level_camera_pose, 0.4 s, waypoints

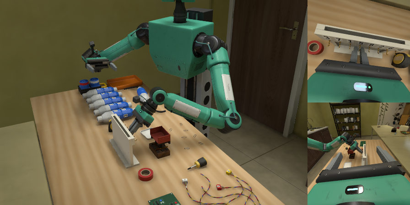R -261 509 1430, 50 7 -87, -86 -13 -50, 110. L -124 710 1150, -63 73 -28, -41 -1 91, 9. Camera 814, -1 44 90, 100 3 0
R435627608550507413414487450110 L469677538437573472459499591009

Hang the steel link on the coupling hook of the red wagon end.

R435627607550507413414487450110 L470675538437573472459499591007
